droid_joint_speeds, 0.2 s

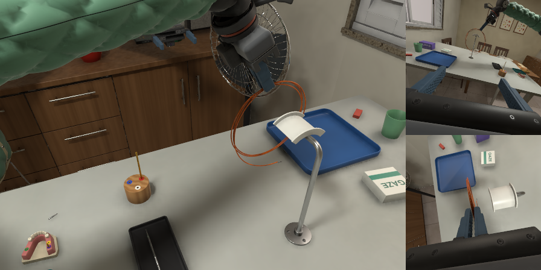R joints -38 134 48 86 -66 65 20, 897 -383 1182, 48 9 -87, 17 -99 0, 6. L joints 108 59 -106 104 5 34 -88, 809 164 1076, 21 -97 -7, -98 -21 1, 110. Torso joints 474. Camera 687 -839 1438, 15 78 -61, 98 -22 -3

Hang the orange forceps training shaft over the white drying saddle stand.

[-0.01, -0.04, -0.02, -0.07, 0.02, 0.01, -0.11, 0.94, 0.00, 0.00, 0.00, 0.00, 0.00, 0.00, 0.00, 0.00, 0.000]
